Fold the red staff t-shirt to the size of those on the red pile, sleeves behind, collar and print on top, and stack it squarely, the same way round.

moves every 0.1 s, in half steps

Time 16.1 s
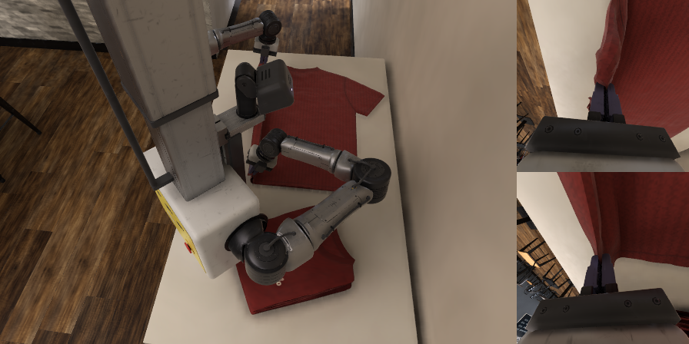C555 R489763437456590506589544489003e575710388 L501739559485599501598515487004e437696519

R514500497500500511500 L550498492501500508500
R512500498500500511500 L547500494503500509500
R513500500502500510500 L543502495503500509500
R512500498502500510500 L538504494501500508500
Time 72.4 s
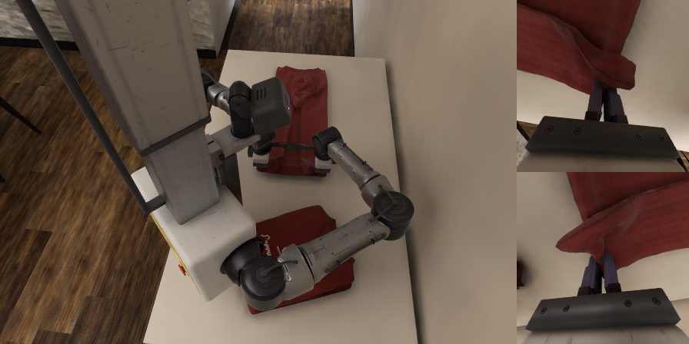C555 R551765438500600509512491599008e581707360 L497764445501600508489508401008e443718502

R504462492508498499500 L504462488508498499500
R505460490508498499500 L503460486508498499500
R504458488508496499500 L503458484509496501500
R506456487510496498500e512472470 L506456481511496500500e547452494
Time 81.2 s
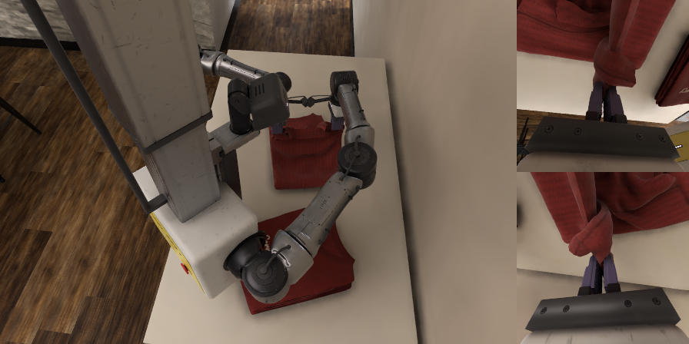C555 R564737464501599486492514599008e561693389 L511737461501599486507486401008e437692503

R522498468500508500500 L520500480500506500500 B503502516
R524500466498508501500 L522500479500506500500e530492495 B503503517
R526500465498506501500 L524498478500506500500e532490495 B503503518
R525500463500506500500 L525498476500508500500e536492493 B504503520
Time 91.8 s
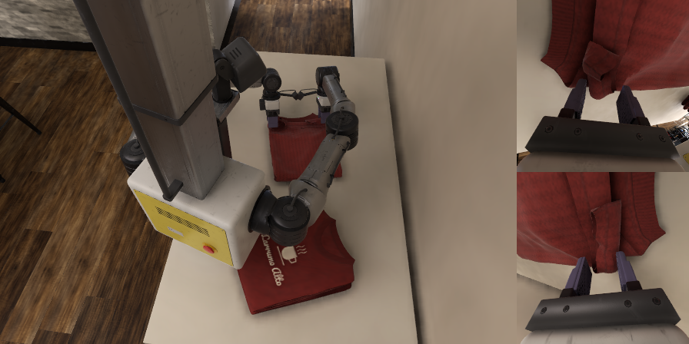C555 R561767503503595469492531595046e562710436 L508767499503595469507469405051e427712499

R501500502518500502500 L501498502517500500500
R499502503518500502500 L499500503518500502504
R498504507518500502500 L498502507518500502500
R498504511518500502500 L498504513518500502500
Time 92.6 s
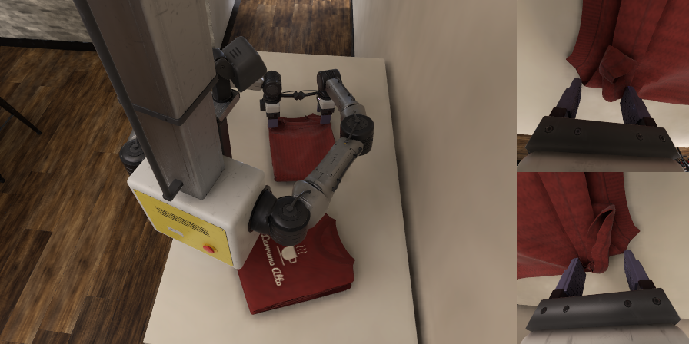C555 R561768508501600493492507599062e571709431 L508768503501600493508493401064e427708499

R496500536513500502500 L496500536513500500500
R497498537511500500500 L499498537511500500500
R498498530509500501500 L498498530509500501500
R499496522509500501500 L499496522509500501500
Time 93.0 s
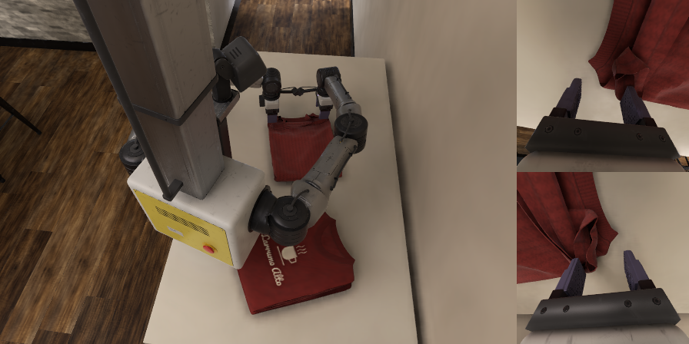C555 R560768516500600503492497600062e567710434 L507768512500600502508502400064e427707499

R500492511 L500494511e501488502
R499488503 L501488502e502486499
R500480500497500499500 L499482498498500501500
R501474497 L501474496496500499500
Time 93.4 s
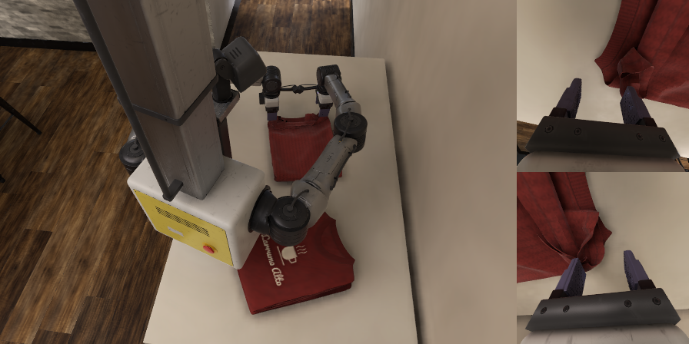C555 R560766517500600505492495600062e566709434 L507766513500600505508505400064e427704499

R501468496497500499500 L501466496
R502464493496500499500 L501462496
R501456491 L501458491498500501500
R500452489498500501500e511468494 L500452489496500499500
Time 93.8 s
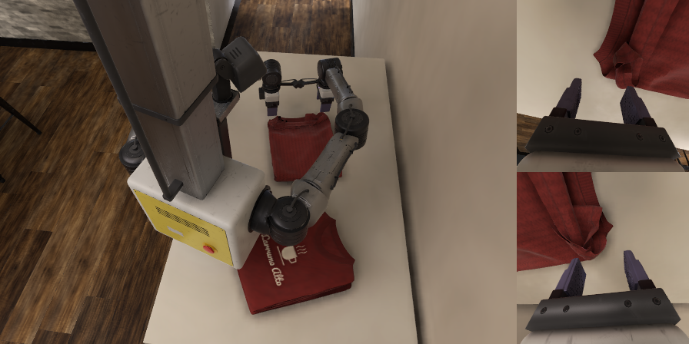C555 R560757516500600502492498600062e567705433 L507757511500600502508502400064e427701499

R501448485498500501500e514466493 L502448487
R501450485497500499500e513470489 L501450485
R502468489e508478493 L500468489498500501500
R501490496498500501500e500490500 L499490496
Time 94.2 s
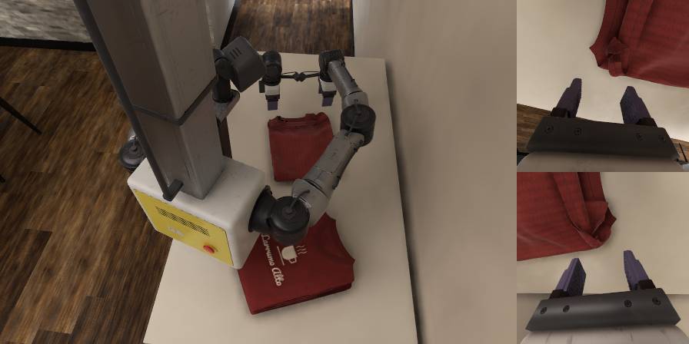C555 R561748513501600501492499600062e570699431 L507747509500600500508500400064e426696499

Re498498501
hold
hold
hold
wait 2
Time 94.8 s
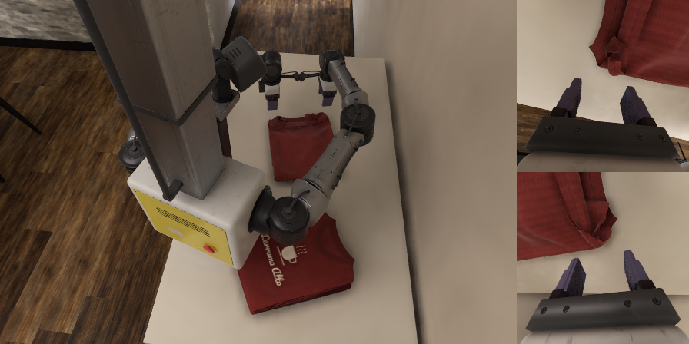C555 R561747513500600500492500600062e570698431 L507747509500600500508500400064e426696499

R495508481502500499490 L505510479502500499489
R489518459503500501478 L508520459502500499477
R492522448503500501500 L511526449503500501500
R490522450503500501466 L510526452504500501471e512500498
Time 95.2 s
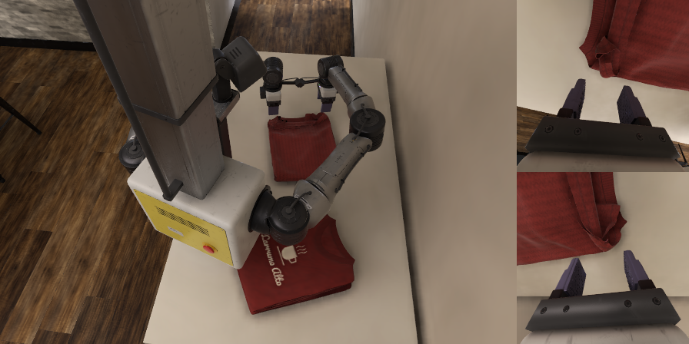C555 R559751506500600502492498600062e577699425 L509751502500600502508502400049e427697499

R489522457504500501500 L508526459
R488522462504500501464 L508524465503500501477
R490522466 L507526468503500501500
R492522471503500501473 L506524470504500501486
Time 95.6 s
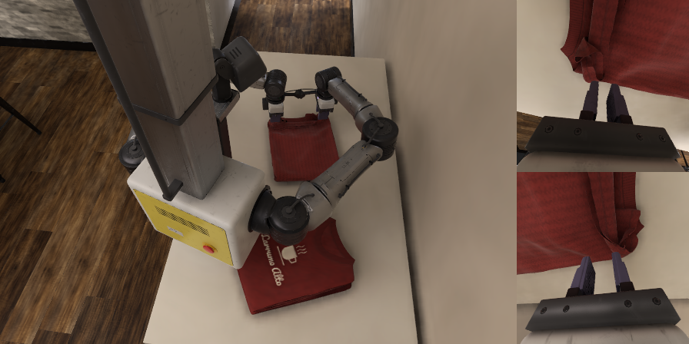C555 R557755497500600505492495600025e584701419 L510756494500600504508504400017e430698499

R490524478 L506524476
R489524483503500501489 L506524483504500499500
R491524486504502501500 L505528490
R491524488 L504530492503500501500
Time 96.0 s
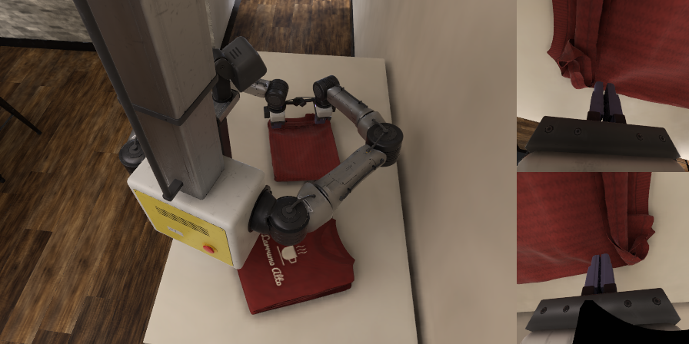C555 R555760493499600507492493599001e587703415 L512761490500600507508507401005e432701498

R493526492502500499500 L504530494503500501500
R492528495 L505530496504500501500
R492526496503500501500 L503528497504500501504
R490522497504500501500e502504499 L503524497502500499504
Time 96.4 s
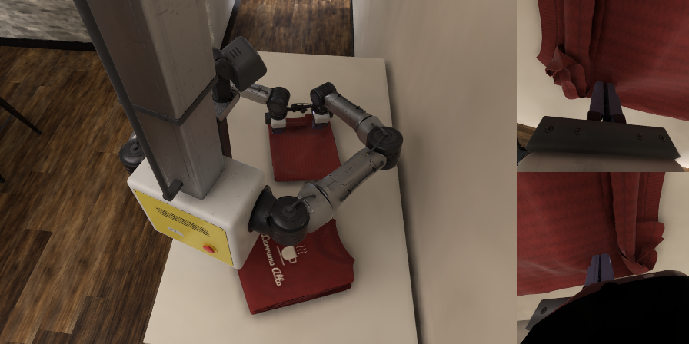C555 R553765492500600508492492599001e588706415 L513768489499600509508509401005e434704498

R492516501504500501500 L503516501502500499504e502502499
R495510508 L499508509503500501504e502494499
R497504522504500501500 L497502522504500501500
R497504533 L497502533504500501500
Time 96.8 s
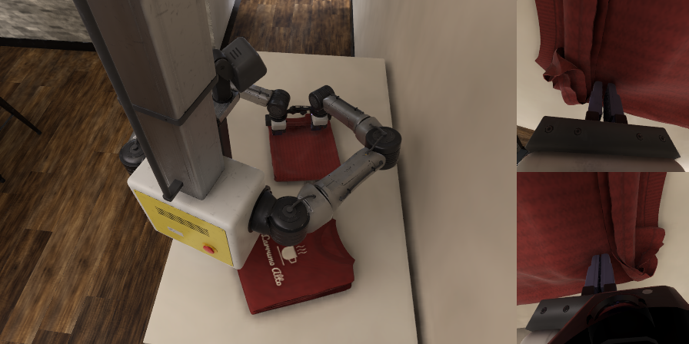C555 R552769494499599512493488599001e587707416 L513771490499599512508512401007e435705498

R497502537504500501500 L497500537504500501500
R497504537 L497500537504500501497
R499502537504500501500 L499500537
R498500535 L499500537502500499506
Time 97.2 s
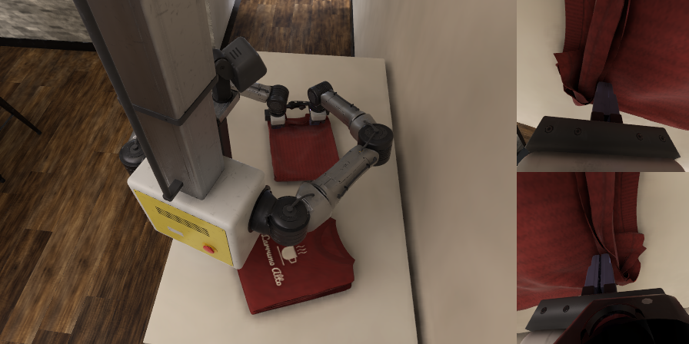C555 R551769502499599514493486599001e582708421 L512771498499599514508514401000e434705498

R498500535 L498500535504500499500
R496502536504500499500 L496500536504500501500
R497502537504500501500 L496500536
R499502537 L499500537503500501500
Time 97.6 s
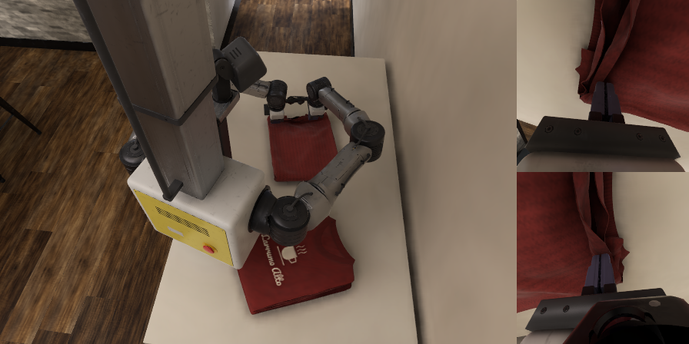C555 R550770509499599517492483598001e577710426 L511771506499599516508516402002e433705498

R497502539504500501500 L500500540504500499500
R496502542 L499500543504500499500e500496500
R496504542504500499500 L497502544504500501500
R496504542504500499500 L498502541
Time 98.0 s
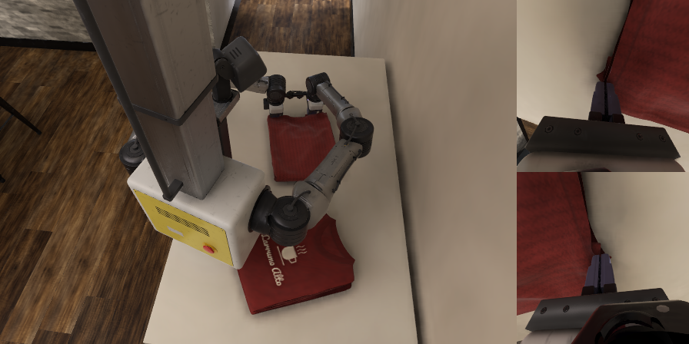C555 R550770518498598519492481598001e570712431 L511771515499598519508519402002e433705498

R497504533 L496502531
R499500522 L495498521502500499500
R502490512500500500500 L495490510500500500500
R505478507498500501500 L495478504496500499500
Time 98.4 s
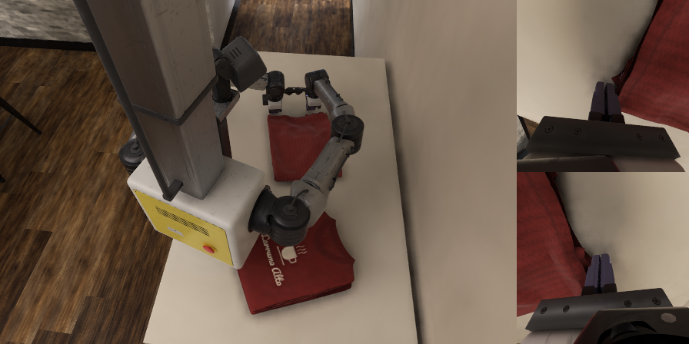C555 R550770523499598519492480598001e564713435 L510771520499598520508520402002e432705498

R508464505496500499500 L494462502
R510454505494500500500 L494450502496500499500
R511444502494500500500 L494442500494500500500
R515442499493500498500e495464504 L496442499494500500500e494468500
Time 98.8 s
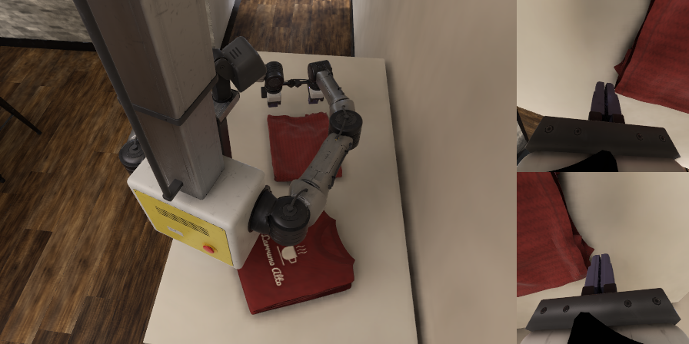C555 R552760524498599516492484598001e563708436 L509761521499599516508516402002e430701499

R510464498e497474503 L497462499
R504488501
hold
hold
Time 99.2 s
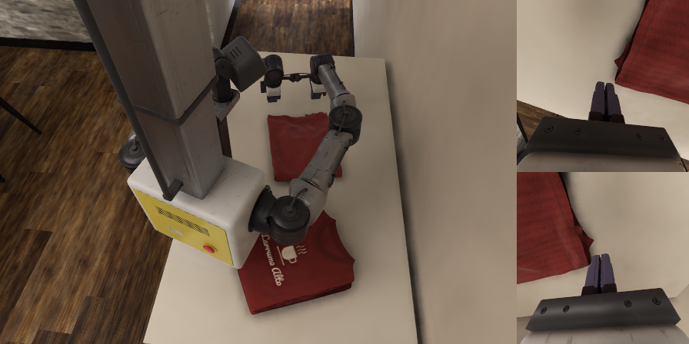C555 R553756524499599514492486599001e562705437 L508756521499599514508514401002e429698499

R494498483500508500507 L494498500498508501506
R486494467498516501510 L488494502496516501509
R482494456496522501500 L484494502496522501500
R479494454496524501516 L481494501496524501515
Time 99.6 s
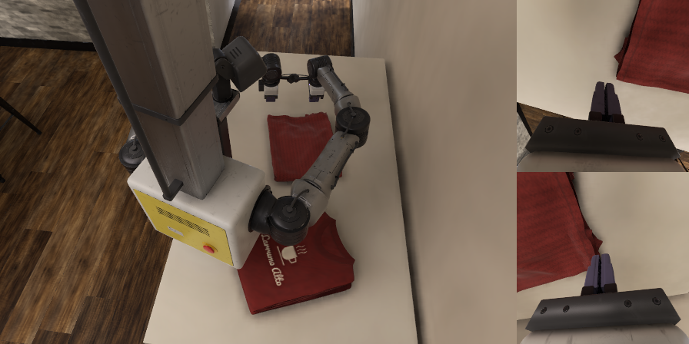C555 R550755518500599513502487599006e568704433 L506755521499599512497512401006e427698499

R476494453496524501500e532482476 L478494499496524501500
R474494452495526504508 L478494499496526501509e474498503
R473494448494528502500 L480494499494526502500e477492502
R470492447494528502507 L480492499494528502507
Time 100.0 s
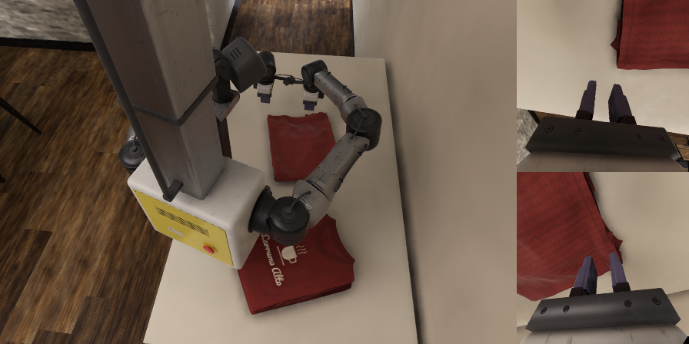C555 R545753508501600510522490597023e575699428 L502753521501600509478509403024e422697500

R467496446494530502500 L478496497494530502500
R463492445494532502508 L477492496494532502508
R461494446492532503500 L477494496494532502500
R459496447493534505507 L479496495494534502507
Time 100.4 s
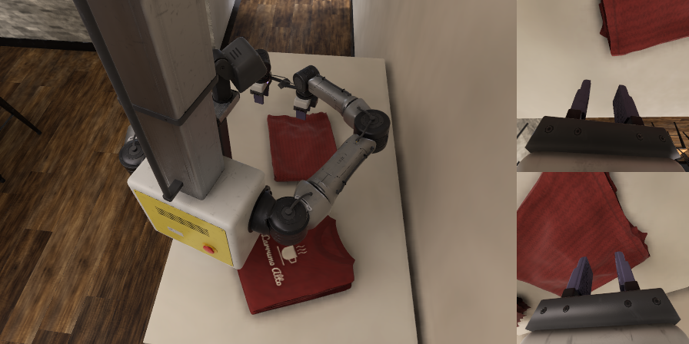C555 R537752496501600505544495590038e579697424 L497752520501600505456505410039e417697500

R457496446495534504500 L481496494494534502500
R455496446494534502505 L483498494494534502505
R454498449494536502500 L483500494494536502500
R451500452494538502500e498490501 L483500494496536501500e483496500
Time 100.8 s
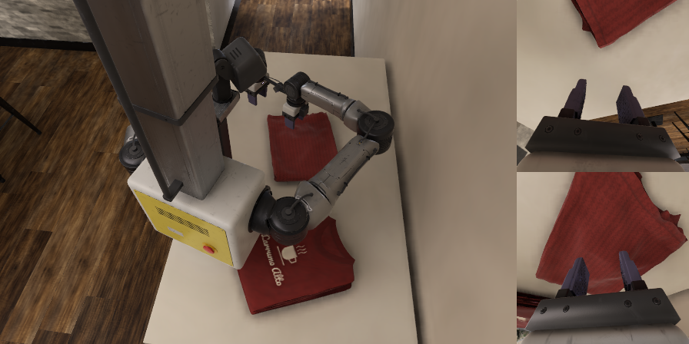C555 R528752484500600502566499575050e580696422 L493752518500600501434501425051e413698501

R447500453496538501500e495490504 L482500492498536501500
R442500453498538501500e490488508 L484500491500538500500
R438502452500538500500 L485502488500538500500
R434502454500538500500 L484502487500538500500
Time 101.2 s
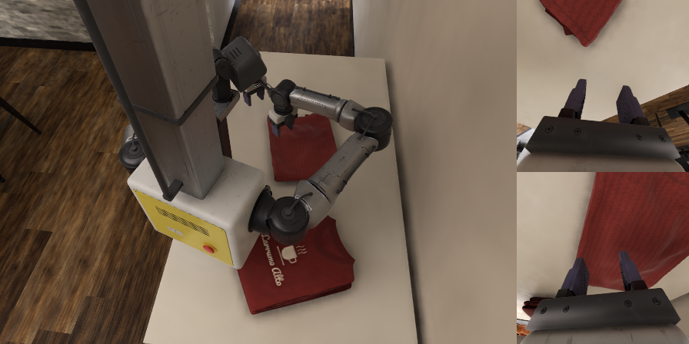C555 R517752475500600500582500557050e579694423 L490752517500600500418500443051e409697501

R432502459499538503500 L484502487500538500500
R432502461499538503500 L486502486500538500500
R431502463500538500500 L488502485500536500500
R433502467500538500500 L489502483500536500500
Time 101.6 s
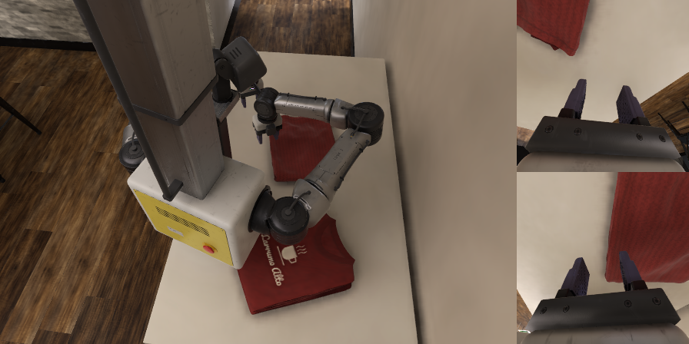C555 R503752466500600500595500532050e573693428 L487752514500600500405500469051e406698501

R434502471500538500500e456492531 L491504482500538500500
R438504476498538501500e457490528 L494502483500536500500
R440502482499536503500 L496502482501536502500
R443502485501536504500 L497502480501536504500e502492499
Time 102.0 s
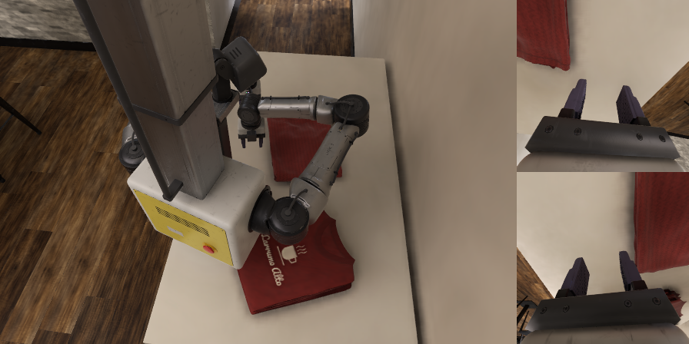C555 R489753460500600500600500504050e563692435 L485753510500600500400500496051e404699501

R444502486502536506500 L501502478502536506500
R446504488503536508500 L503502480502536506500
R449502489503534508500 L505502479500534506500
R450502491503534508500 L506502476502534506500
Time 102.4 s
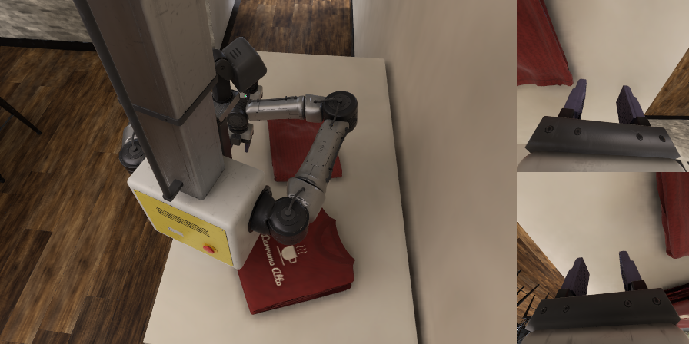C555 R477753457496600503597505477050e556692439 L485753505496600502403496523051e406698501

R452502492502532506500 L508502476502532506500
R456502495502530506500 L509502478502530506500
R458502496502530506500 L511502479502528506500
R461502497502528506500 L511502479502528506500
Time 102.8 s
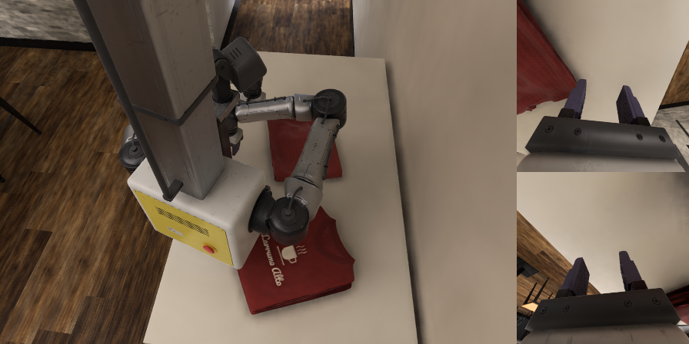C555 R465754456492600506588510453050e549693442 L487754500492600505412491547051e410697501

R463502499502526506500 L511502479501526504500
R466502500502524506500 L511502479501524504500
R467502502501522504500 L512502481501522504500
R474502503501520504500 L511502483501520504500e516488498
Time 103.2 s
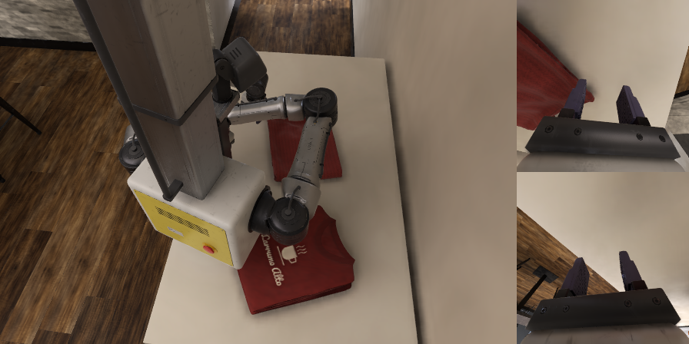C555 R459754456490599509578513439050e542694444 L489754496490599508422488561051e414697501

R484500502 L505502490501512502500e508494499
R496500501501504502500 Le500498500
R500500500 L500500500
hold
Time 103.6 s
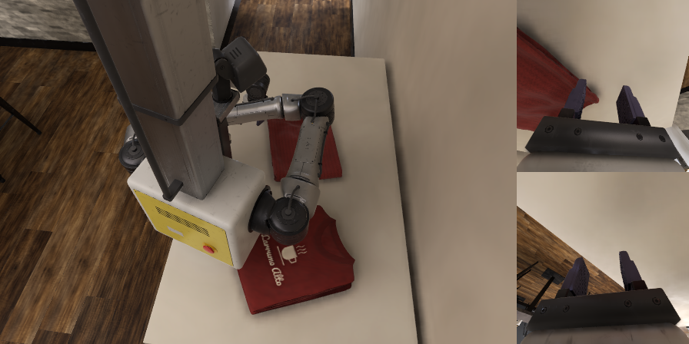C555 R456754456489599510573515433050e541694445 L490754494490599509427487567051e415696500

hold
hold
B500500497
B500500490
B500500478
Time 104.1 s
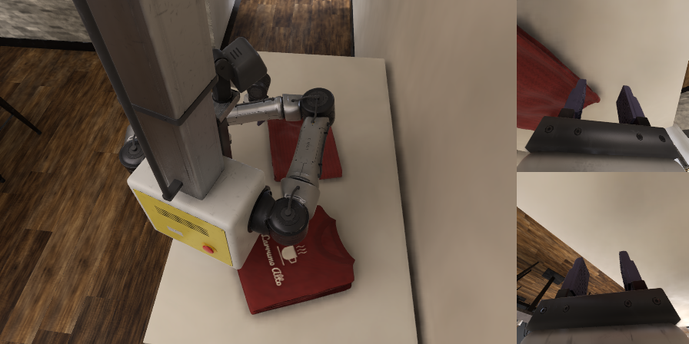C555 R457754456489599510572515433050e542694444 L492754494490599509427486567051e417696501

B500500466
B500500456
B500500446
B500500438
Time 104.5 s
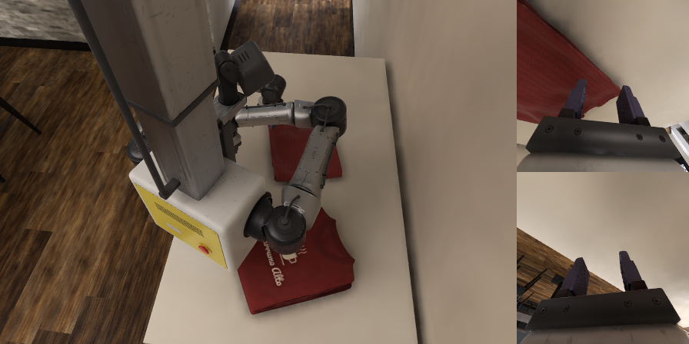C555 R467754455491599511563515424050e550694433 L507754489491599510436487576051e433696505

B500500431
B500500426
B500500423
B500500422
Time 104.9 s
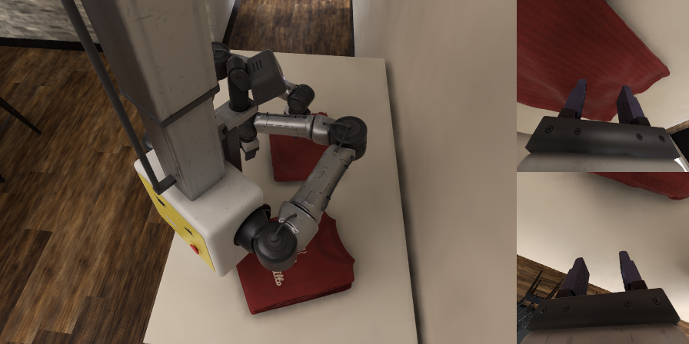C555 R485754451493599513545515412050e561694411 L531754475494599512454487588051e463696507

B500500422
B500500424
B500500428
B500500433
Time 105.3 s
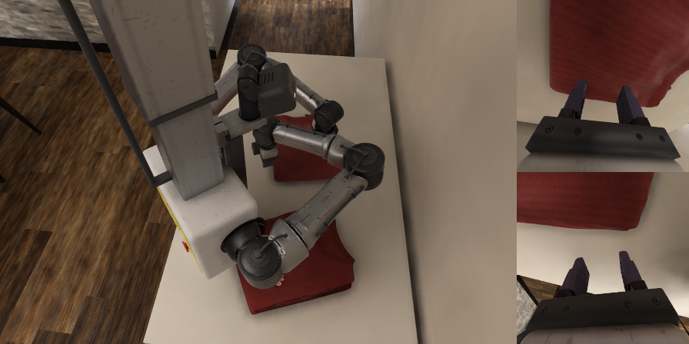C555 R502754443496599514524515404050e567694387 L553754456496599513476487596051e493696503

B500500440
B500500449
B500500459
B500500470
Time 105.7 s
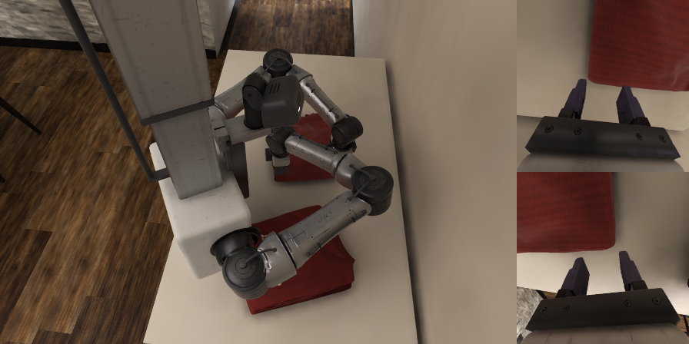C555 R513754435499599515509515401050e568694369 L564754440499599513491486599051e513696495

B500500481
hold
hold
hold
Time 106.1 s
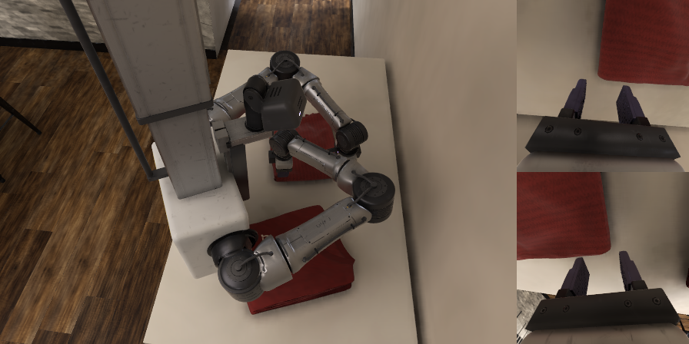C555 R515754433499599515505515401050e568694366 L567754436499599513494486599051e517696494

R501514504 L496514506 B500500499
R502528506498498501500 L495528508500498500500
R500536506 L491536512498498501500
R500538506497498499500 L491538512497498499500
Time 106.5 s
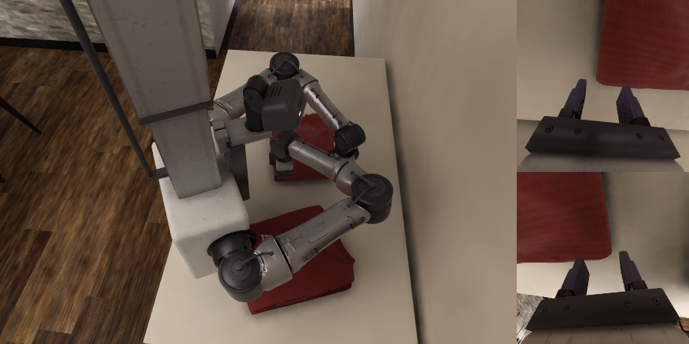C555 R515759434499599514506514401050e568697367 L566759437499599513494487599051e517699495

R499540504497498499500 L495542508
R501538504498498501500 L497540503500498500500
R502536499 L500536500
R500532500 L502530499
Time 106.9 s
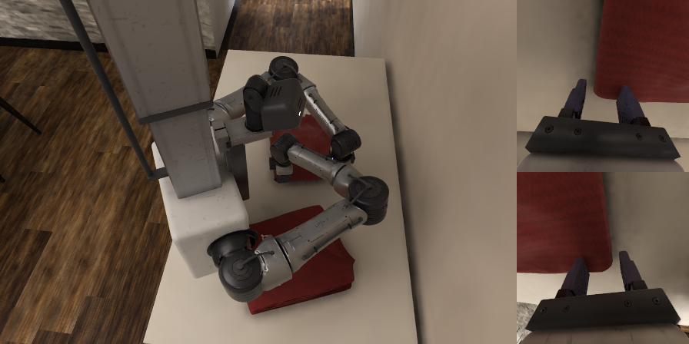C555 R516768435499599512507512401050e567703368 L565768439499599512492488599051e516704496

R500526500 L500526500
R500520500 L498520501
R500510500 L500510500
hold
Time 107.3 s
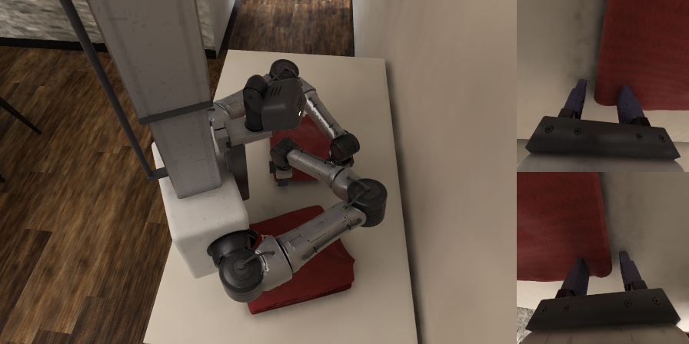C555 R515772435499599512507512401050e567706369 L565772439499599512492488599051e516706495

R500500500
hold
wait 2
L500502500
R500504500 L500504500
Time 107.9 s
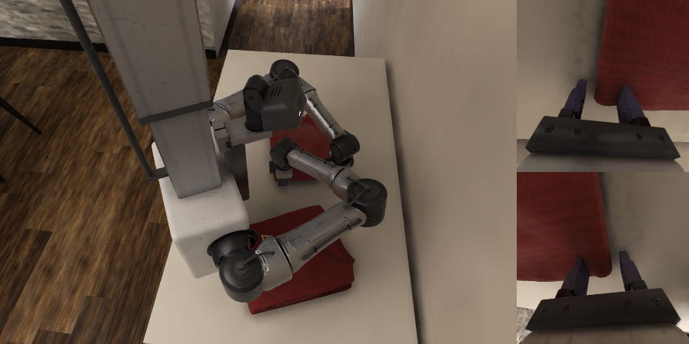C555 R515772435499599512507512401050e567706369 L565772439499599512492488599051e516706495

R500508500 L500508500
R500508500 L500508500
L500506500
R500504500
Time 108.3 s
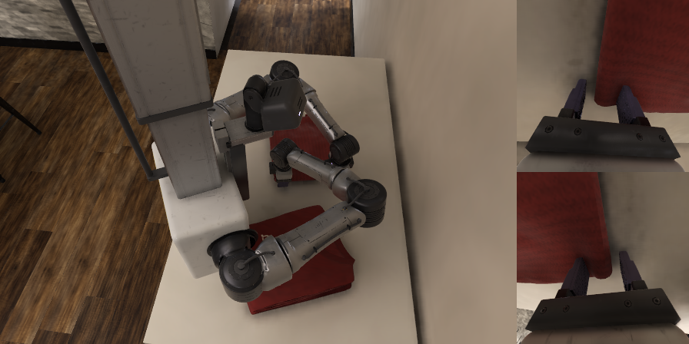C555 R516773435499599512507512401050e567706369 L565773439499599512492488599051e516707495

L500502500
L500502500
R498502501 L500504500
hold
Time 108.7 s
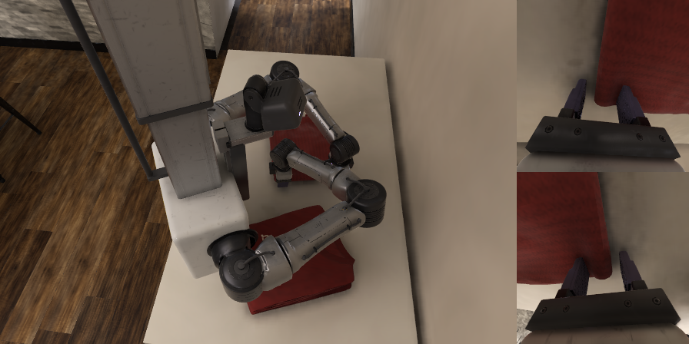C555 R515774435499599512507512401050e567707369 L565774439499599512492488599051e517708495

R500504500 L498502501
L500502500
L500504500
R500502500 L500504500
